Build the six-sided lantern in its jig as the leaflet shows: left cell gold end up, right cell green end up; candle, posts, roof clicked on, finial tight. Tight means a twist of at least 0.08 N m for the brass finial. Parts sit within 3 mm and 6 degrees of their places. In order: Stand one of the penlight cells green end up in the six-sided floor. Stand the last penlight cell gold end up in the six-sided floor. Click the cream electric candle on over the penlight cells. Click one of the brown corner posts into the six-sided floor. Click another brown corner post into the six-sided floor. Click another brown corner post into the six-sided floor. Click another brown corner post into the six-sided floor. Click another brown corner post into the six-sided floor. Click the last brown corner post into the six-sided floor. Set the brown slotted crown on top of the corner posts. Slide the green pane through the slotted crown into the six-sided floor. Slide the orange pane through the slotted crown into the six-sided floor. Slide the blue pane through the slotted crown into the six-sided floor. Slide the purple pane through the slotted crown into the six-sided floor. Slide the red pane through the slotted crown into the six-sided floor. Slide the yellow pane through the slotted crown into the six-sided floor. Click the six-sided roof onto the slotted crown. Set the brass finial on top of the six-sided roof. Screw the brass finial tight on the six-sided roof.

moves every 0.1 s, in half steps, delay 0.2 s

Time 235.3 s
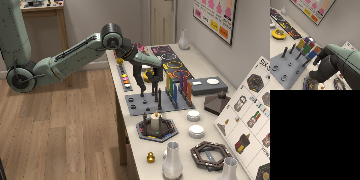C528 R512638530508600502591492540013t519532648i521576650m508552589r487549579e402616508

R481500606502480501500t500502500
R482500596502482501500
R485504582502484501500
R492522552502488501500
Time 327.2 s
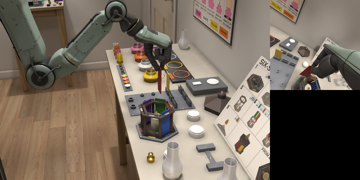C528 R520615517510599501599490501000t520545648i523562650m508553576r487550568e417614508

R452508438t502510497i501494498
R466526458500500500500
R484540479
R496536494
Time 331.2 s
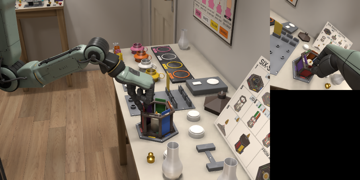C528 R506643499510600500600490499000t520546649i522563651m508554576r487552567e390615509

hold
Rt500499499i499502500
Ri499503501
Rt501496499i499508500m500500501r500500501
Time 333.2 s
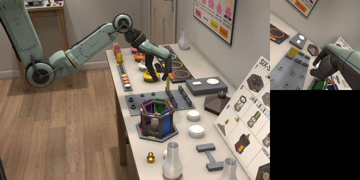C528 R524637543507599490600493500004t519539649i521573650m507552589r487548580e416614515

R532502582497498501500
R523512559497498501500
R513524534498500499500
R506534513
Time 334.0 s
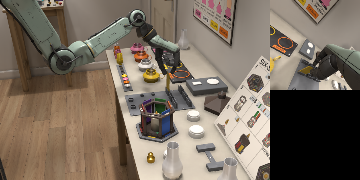C528 R534643568505599486600495501004t519539649i521573650m507552589r487548580e430609527

R500500500
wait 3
R498500499t500503500i500498500
Rt500506500i500495500
Ri501494500
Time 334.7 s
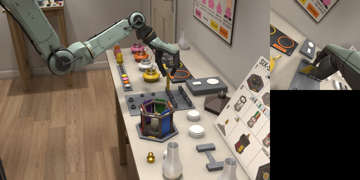C528 R534644567506599486600494501004t519539649i521573650m507552589r487548580e429609527

Rt500506500i501494500
Rt500505500i501494500
Rt500505500i500495500
Rt500503499i500496499
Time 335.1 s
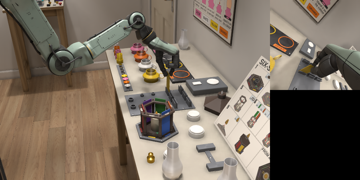C528 R533644567506599486600494501000t519546649i522567651m507552589r487548580e429609526

R500500500t501506497i501493497m501500498r500500497
R500496500t501509496i501492496m501500496r500500496
R500478500t502512496i501495497
R500454500500498500500m500500496r500500496
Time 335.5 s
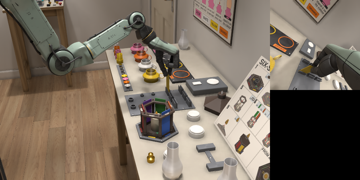C528 R533644567506599486600494501000t519545649i522562650m508552588r487548578e429609526

R499432496500490500500t501509497i501493497m500500496
R495422483500482500500t501507498m500500496r500500497
R490428458500472500500i502491497m500500496r500501497
R482442432500466500500
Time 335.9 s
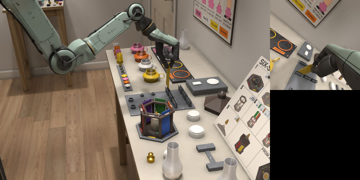C528 R533633567507599487600494506000t519548648i522565650m508552583r487548574e430609527

R476460408502464501500m500500496r500501497
R472476394502466501500
R473482392500466500500i501491497m500501497r500501497
R473482392500466500500
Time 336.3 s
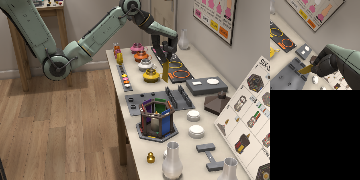C528 R530622553510599489596493528000t520548648i523565650m508552579r487549571e428611519

R474482395500468500500
R474484395500468500500m500501499r500502499
R474484395499468502500
R474484397499470502500
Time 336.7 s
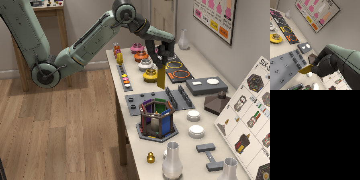C528 R523617527514599493584492554000t519548648i522565650m508553576r487550568e423613509

R474484395499470502500
R475484393499468502500
R478494403499468502500
R481510419499468502500
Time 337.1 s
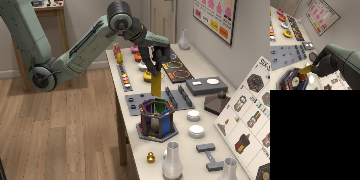C528 R517613505516599496568491572000t519548648i522565650m508554575r487552567e425612501

R489528447501474503500
R496542475501482503500
R498534493
R499514502497498501500
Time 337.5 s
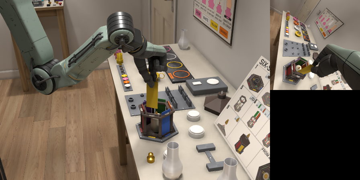C528 R514617490517599501551490585000t519548648i522565650m508554575r487552567e429610493

hold
R500498500500500500500
hold
hold
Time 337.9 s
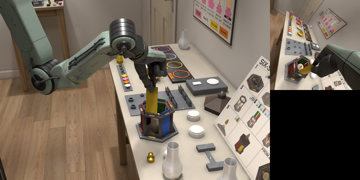C528 R514620490516599501549491587000t519548648i522565650m508554575r487552567e428610493

hold
R498504499501502498500
R499506497502502494500
R499508497
R498510499
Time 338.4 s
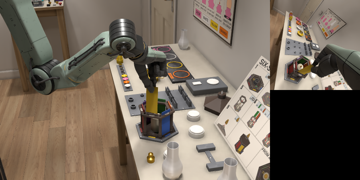C528 R514620489517599501549491586000t519548648i522565650m508554575r487552567e428610493

R500510500
R500508500
R500506500
hold
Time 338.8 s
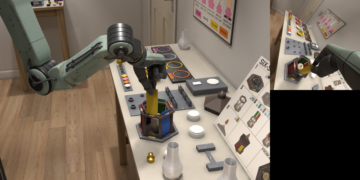C528 R514622489519598502549489586000t519548648i522565650m508554575r487552567e426611493

hold
hold
R500520500
R500544500
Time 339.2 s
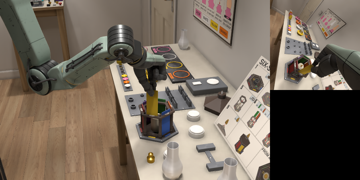C528 R514623489519598502549489586000t519548648i522565650m508554575r487552567e426611494

R500560500
R498568499
R498560499
R499544502
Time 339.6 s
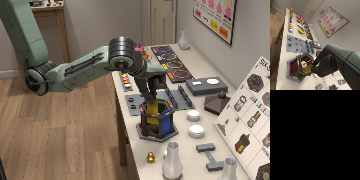C528 R514633489519598502549489586000t519548648i522565650m508554575r487552567e422612495

R499530502
R500522500
hold
R500504500
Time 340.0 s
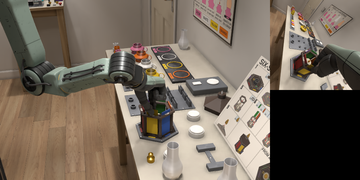C528 R514642489519598502549489586000t519548648i522565650m508554575r487552567e419613497

R500500500
hold
hold
Rt501504499i500496499
R500502500t501500500i500499500
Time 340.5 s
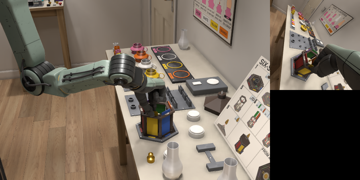C528 R514643489519598502549489586000t519548648i522565650m508554575r487552567e419613497

Rt500499500i500501500
Rt500499500
Rt500499500i500501499
Rt500498500
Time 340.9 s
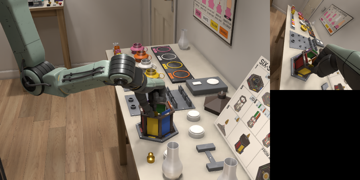C528 R514644489519598502549489586000t519547648i522566651m508554575r487552567e419613497

Rt500494500i499505500m500500501r500500501
R500496500t500491500i499507500m500500502r500498505
R500476500500502500500t500491500i499505500m500498509r500498506
R503456503500506500500t501497500i500501500m500499506r500499506
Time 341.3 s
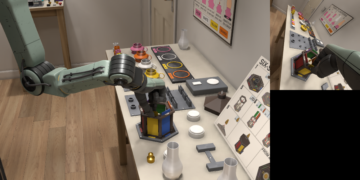C528 R514644489519598502549489586000t519545648i522568650m508554575r487552567e419613497

R522450516501514503500t500498500i499502500m500499508r500499506
R543456528502522505500t500498500i499503500m500500506r500499506
R565476543502526505500i499504500m499500506r500498505
R580496555503528503500
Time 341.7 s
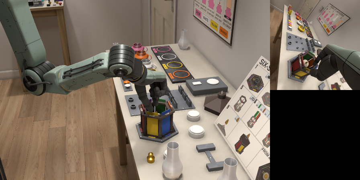C528 R515636490518598501554489583006t520538648i521573650m508552583r487550575e420613497

R587506559503528503500t500497500i500503500
R588506562503528503500m500500501
R590506562503528503500t500496500i499503500
R591506561504528501500t500498500i499502500
